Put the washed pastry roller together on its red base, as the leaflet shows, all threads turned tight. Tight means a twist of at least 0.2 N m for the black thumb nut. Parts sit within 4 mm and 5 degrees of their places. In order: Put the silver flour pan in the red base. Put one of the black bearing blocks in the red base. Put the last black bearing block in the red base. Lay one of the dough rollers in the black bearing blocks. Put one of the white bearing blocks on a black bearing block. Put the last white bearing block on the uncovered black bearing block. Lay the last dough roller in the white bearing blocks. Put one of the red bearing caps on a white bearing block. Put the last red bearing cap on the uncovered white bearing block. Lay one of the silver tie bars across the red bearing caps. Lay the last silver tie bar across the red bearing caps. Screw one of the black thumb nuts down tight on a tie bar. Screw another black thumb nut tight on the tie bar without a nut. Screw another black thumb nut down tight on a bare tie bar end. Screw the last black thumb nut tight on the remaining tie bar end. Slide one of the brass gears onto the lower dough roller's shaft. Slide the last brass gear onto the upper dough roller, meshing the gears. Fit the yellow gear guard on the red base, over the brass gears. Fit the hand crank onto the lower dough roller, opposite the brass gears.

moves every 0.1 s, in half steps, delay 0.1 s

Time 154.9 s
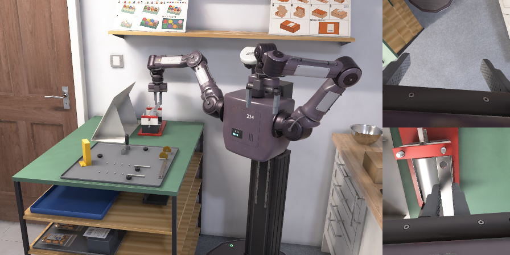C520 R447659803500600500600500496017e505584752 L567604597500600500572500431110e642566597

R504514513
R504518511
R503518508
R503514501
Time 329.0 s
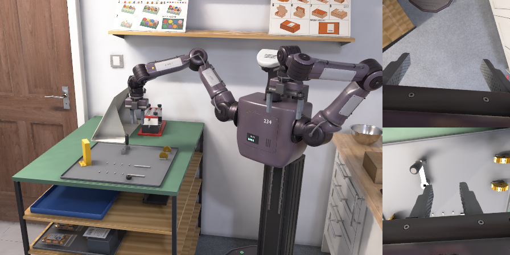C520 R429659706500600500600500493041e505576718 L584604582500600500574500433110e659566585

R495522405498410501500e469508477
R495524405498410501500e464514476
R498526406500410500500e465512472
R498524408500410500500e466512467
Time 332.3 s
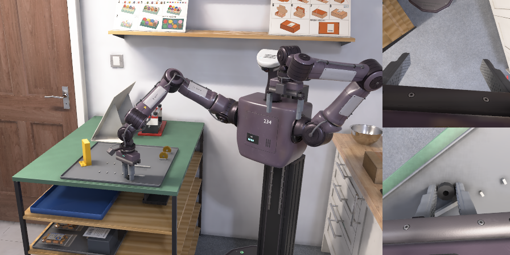C520 R430696628500600500422500562026e476595682 L584604582500600500574500433110e660566585

hold
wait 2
R503486501
R503472501
R504462505500504500500
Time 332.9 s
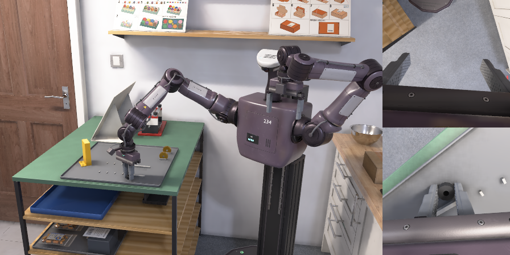C520 R430695628500600500422500562025e476594682 L584604582500600500574500433110e660566585

R504456511500508500500
R503448533500516500500
R502444556500526500500
R502446580500532500500
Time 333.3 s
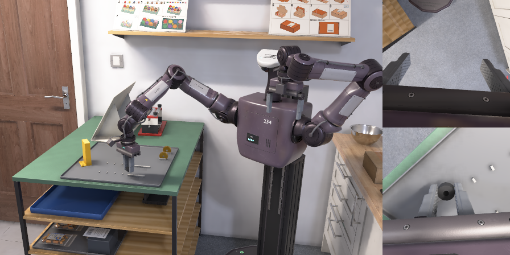C520 R431685631499600500426500568025e479590686 L584605582500600500574500433110e660566585

R502454594502534499500
R502464599502536499500e524492566
R502470601502536499500e534482556
R505474602502534499500e540476550
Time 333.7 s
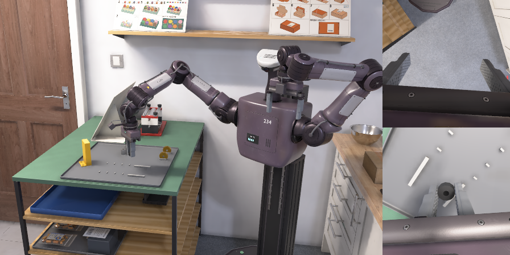C520 R430675651499600500446500584025e484588703 L584604582500600500574500433110e660566585

R505476604500532500500e539480548
R504478604500534500500e540482543
R502480607502534499500e539484535
R502482607502534499500e537492534
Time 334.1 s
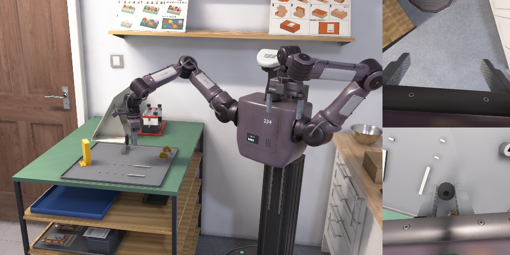C520 R430670677500600499473501596025e495583717 L584604582500600500574500433110e659566585

R504484604502534499500
R505482604502534499500
R505482604501534502500
R504484604501534502500e529486511
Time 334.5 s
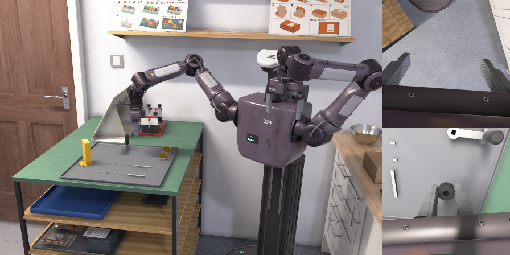C520 R431667698500600500497500600025e501583723 L584604582500600500574500433110e660566585

R504484604502534499500e521482499
R505482604502536499500
R503484602500536500500
R504484604500536500500
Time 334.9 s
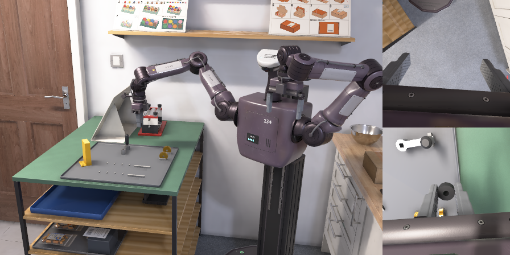C520 R431664721500600500524500597025e506581726 L584604582500600500574500433110e659566585

R506486606502536499500
R505486604503536501500
R503488602501534502500e482504489
R504490600500534500500
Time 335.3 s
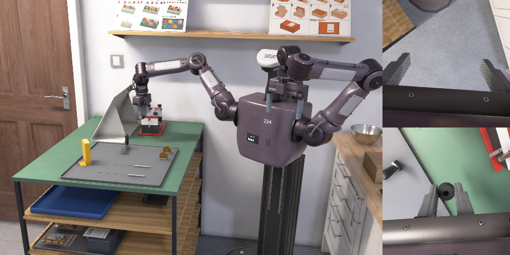C520 R431661748500600499553501585025e504583726 L584604582500600500574500433110e659566585

R504490594502532499500
R503494577503526501500
R501498561503520501500
R503498541500512500500
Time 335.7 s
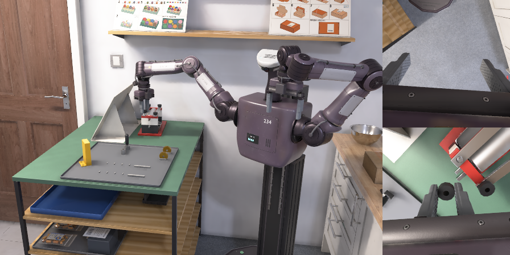C520 R431659765500600500569500572025e499587725 L584604582500600500574500433110e659566585

R504498524500506500500
R503498509
hold
hold
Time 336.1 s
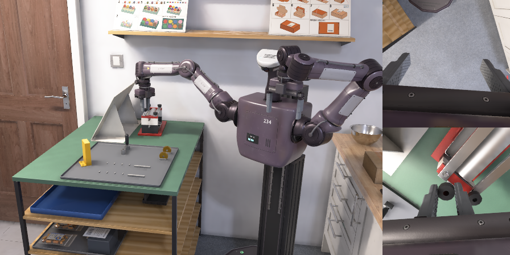C520 R431659771500600500573500568025e496590724 L584604582500600500574500433110e660566585

hold
hold
R504502501
hold
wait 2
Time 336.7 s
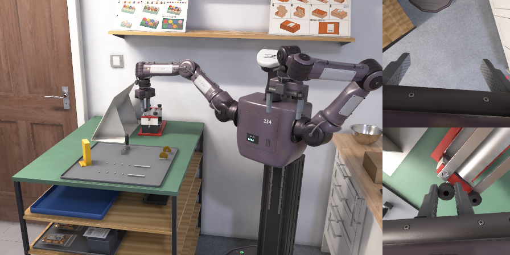C520 R431660771500600500573500568025e496590725 L584604582500600500574500433110e660566585

R496500506
R488504515
R488512515
R493516511
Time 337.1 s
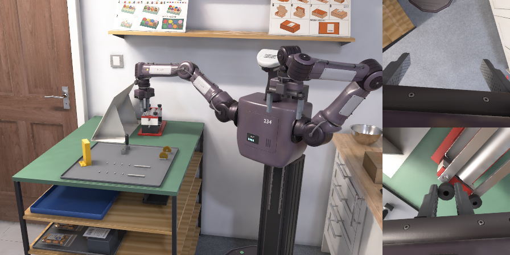C520 R430661773500600500573500568025e493592724 L584604582500600500574500433110e659566585

R500516506
R504512501
R504504499
R502502499
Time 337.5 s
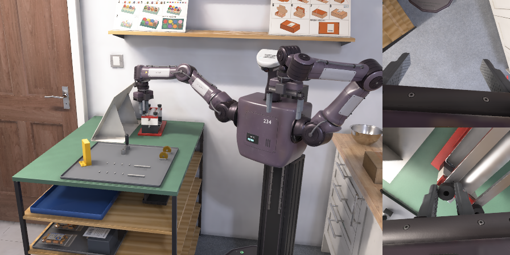C520 R428664774500600500573500568025e492595725 L584604582500600500574500433110e660566585

R502502499500502500500
hold
R502502499500508500500
R503502501500542500500
